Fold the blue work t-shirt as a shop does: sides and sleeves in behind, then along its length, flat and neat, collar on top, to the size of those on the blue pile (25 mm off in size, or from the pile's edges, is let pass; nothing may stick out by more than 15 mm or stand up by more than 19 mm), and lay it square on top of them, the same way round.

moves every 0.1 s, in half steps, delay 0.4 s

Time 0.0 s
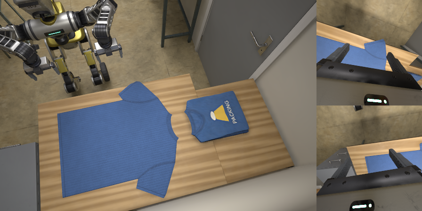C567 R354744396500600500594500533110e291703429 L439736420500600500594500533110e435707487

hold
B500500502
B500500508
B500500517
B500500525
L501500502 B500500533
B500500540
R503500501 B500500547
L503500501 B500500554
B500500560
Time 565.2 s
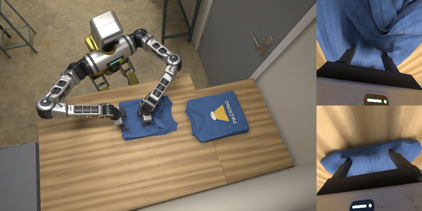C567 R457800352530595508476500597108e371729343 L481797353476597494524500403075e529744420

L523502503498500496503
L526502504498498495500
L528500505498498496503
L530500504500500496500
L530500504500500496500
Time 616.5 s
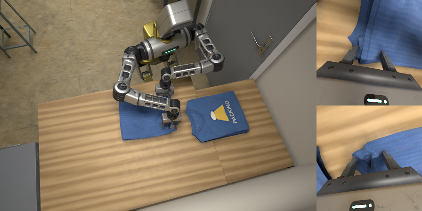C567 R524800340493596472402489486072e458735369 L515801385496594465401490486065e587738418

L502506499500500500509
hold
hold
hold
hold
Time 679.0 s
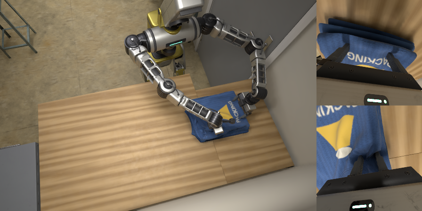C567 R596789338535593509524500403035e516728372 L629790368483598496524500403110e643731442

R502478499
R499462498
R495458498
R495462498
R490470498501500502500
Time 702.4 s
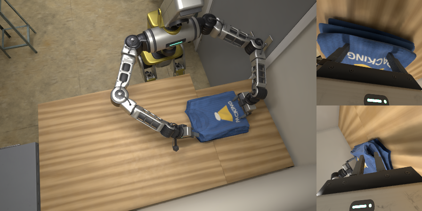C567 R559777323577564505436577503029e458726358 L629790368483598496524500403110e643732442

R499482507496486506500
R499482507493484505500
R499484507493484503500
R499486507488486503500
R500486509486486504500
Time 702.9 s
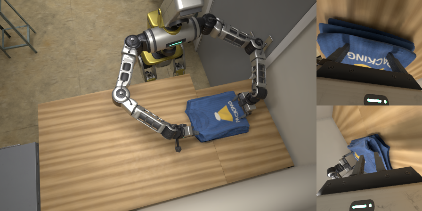C567 R558772324572568513432573494029e460723357 L629790368483598496524500403110e643732442

R502486510485484505500
R504484509484482503500
R505484511482482504500
R507486512480480504500
R509486511480478504500
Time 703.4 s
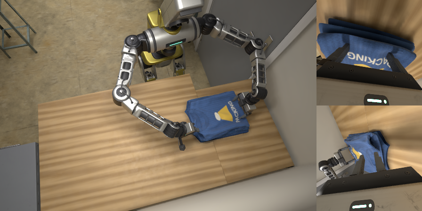C567 R558768327567572516432569477029e461720357 L629790368483598496524500403110e643732442

R512486512480478504500
R515484513479476502500
R515486513480474504500
R515488513478474505500
R517486514478472505500
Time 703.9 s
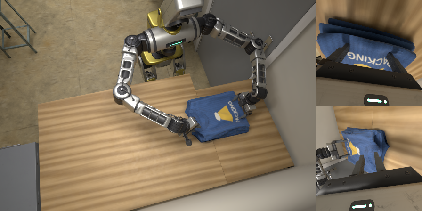C567 R559763330562577515436561453029e463716357 L629790368483598496524500403110e643732442

R520488515478472505500
R522490515478472505500
R520490515480470504500
R522488515480470504500
R522490515481470506500
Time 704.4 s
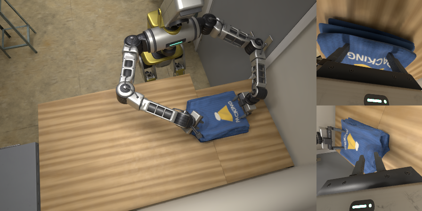C567 R564759334555582514449546427029e469712357 L629790368483598496524500403110e643732442

R522490515481470506500
R521492513481468506500
R523492514483468505500
R523494514485470505500
R521494513485472505500
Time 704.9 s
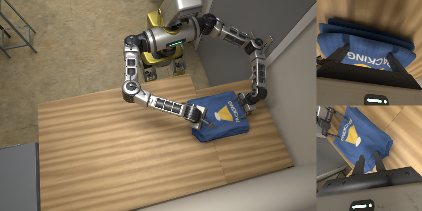C567 R569756338547587511471528408029e476709357 L629790368483598496524500403110e643732442

R520494511485474505500
R521494513487474506500
R518496512489474505500
R517496510489476505500
R517496508491478504500
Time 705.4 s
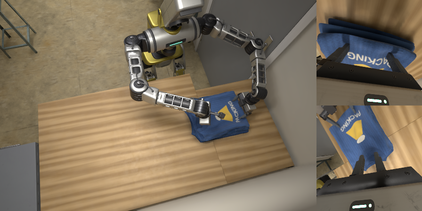C567 R574754342541591510496513401029e483707359 L629790368483598496524500403110e643732442

R517498508491480504500
R509500505
Re505490502
L500510500
hold
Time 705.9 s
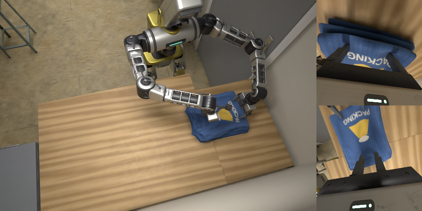C567 R579753345534594508521501402029e492705361 L629790368483598496524500403110e643732442

R501502502500498500503
R495506524497490497500
R489510549495480493500
R485512565492474491500
R483514575492470491503 L501512502
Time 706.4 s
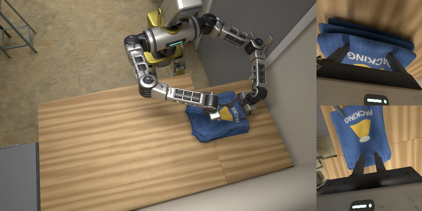C567 R580753346533594508523500403029e493704361 L629790368483598496524500403110e643731442

R483512571492472491500
R486510558492478492500
R493508534497486497500
hold
R502502499502500499500
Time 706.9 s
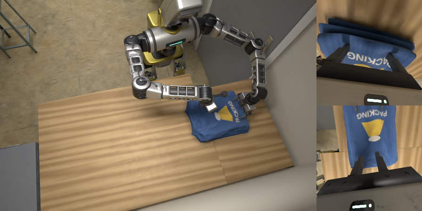C567 R576755362538592509543491410035e483704359 L629790368483598496524500403110e643731442

hold
L500510500
hold
R496504502497494499500
R492506506494486496500 L501510502
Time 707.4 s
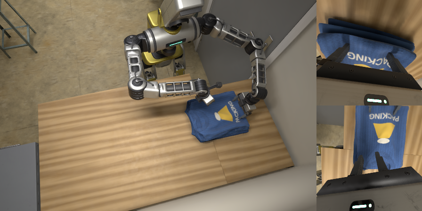C567 R575757368540591510550487415035e481705359 L629790368483598496524500403110e643731442

R488508507492482492500
R486508508492480491500
R484510509490478491500
R483512512487476490503
R482512514487474490500
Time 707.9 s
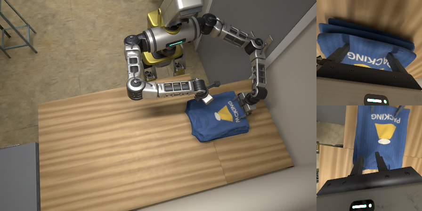C567 R573758369542590510557482420035e478706358 L629790368483598496524500403110e643731442

R480512513486474489500
R480512513485472487500
R479514516484470488500
R479514516482470488500
R478514514482472488500e469508503
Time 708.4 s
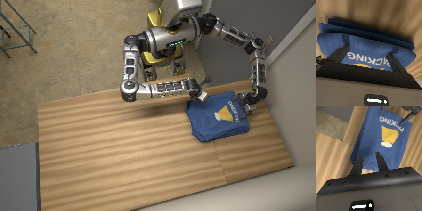C567 R569760372548587510570469435038e472708357 L629790368483598496524500403110e643731442

R478514514482472488500e467506504
R479512516482472488500
R479514516482472488500
R480514513482474488500
R481512512483476490500
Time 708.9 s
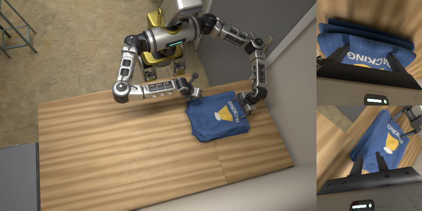C567 R562764376555583510579451463038e462712357 L629790368483598496524500403110e643731442

R483510512483478490503
R485510511485480491500
R485510511488484492500
R488508507488486492500
R490508507489488494500
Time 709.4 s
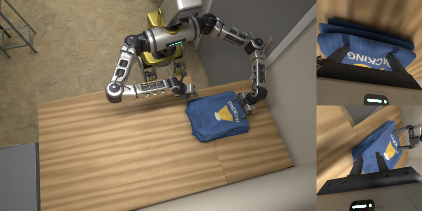C567 R556767381563577510578438495039e452716359 L629790368483598496524500403110e643732442

R495504504494492496500
hold
hold
hold
R488524477502496490497
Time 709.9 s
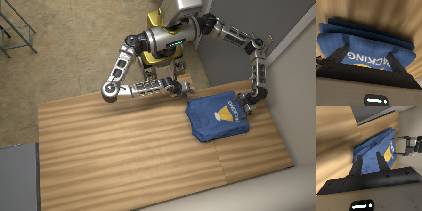C567 R553769383566574510573433511041e447718360 L629790368483598496524500403110e643732442

R473548457506490478495
R465558450506488473500
R470552452504490474500
R482532469502496484500
hold
hold
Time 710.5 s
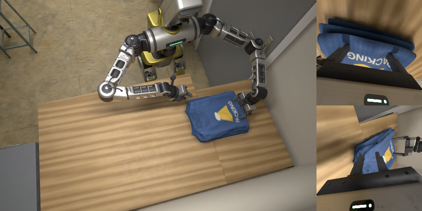C567 R550774378571569514567427513036e441723363 L629790368483598496524500403110e643732442

hold
L500508500
hold
R503500501
hold
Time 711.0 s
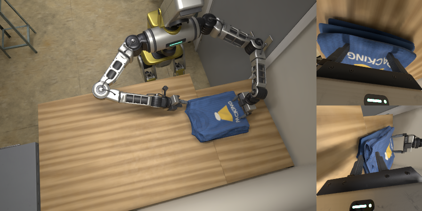C567 R546781372579559518557419513036e433730367 L629790368483598496524500403110e643732442

R503500501
hold
R500500500
hold
R504498498499498503500
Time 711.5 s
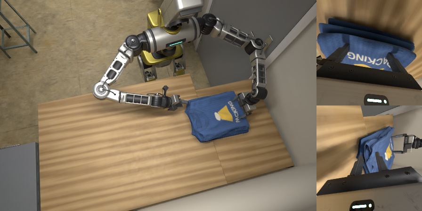C567 R546781372578559518558419514036e433730367 L629790368483598496524500403110e643732442

R511494500499498507500
R515492500499500512503
R515492500497500514500
R517492499496500517500
R519492498495500518500
R521492498495500519505
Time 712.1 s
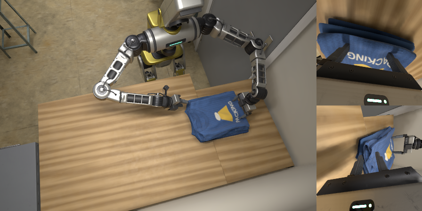C567 R547780372577561519559421515036e435729366 L629790368483598496524500403110e643732442

R522492499495500519500
R523492499494500520500
R523494499494500522500
R525496498495500524505
R526496500493500525500
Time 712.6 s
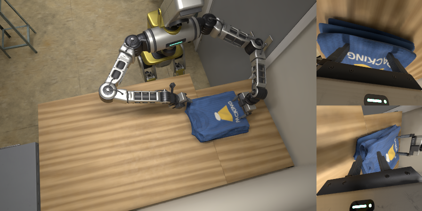C567 R552777372565574516572433517044e447721360 L629790368483598496524500403110e643732442

R526498500493500525500
R523500499494500527500
R525504498493498529506
R529508496492500532500
R529512496492500532500
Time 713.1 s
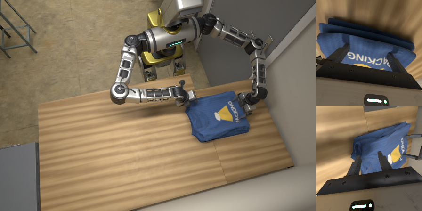C567 R558776372549586512584449521049e461715357 L629790368483598496524500403110e643732442

R527514497492500532500
R527514497492500532505
R523516497492500527500
R516518497495500519500
R510518498497500512500
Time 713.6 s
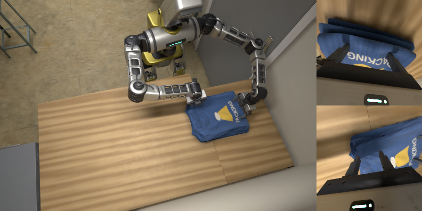C567 R565777372523597506594476523055e483709358 L629790368483598496524500403110e643732442

R506518499497500508500
R504518498
R501520497
R501520497
R502518499
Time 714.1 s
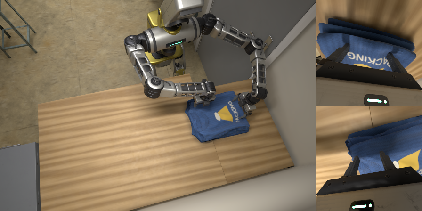C567 R570782371501600501597499524060e500710363 L629790368483598496524500403110e643732442

R500518500
R500518500
R500516500
R502512499
hold
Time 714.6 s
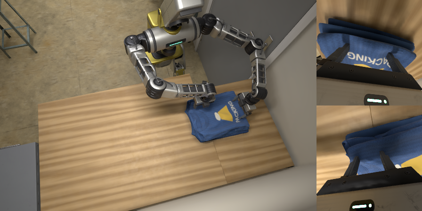C567 R571787371500600500597500524060e502713363 L629790368483598496524500403110e643732442

hold
hold
hold
hold
R499502498
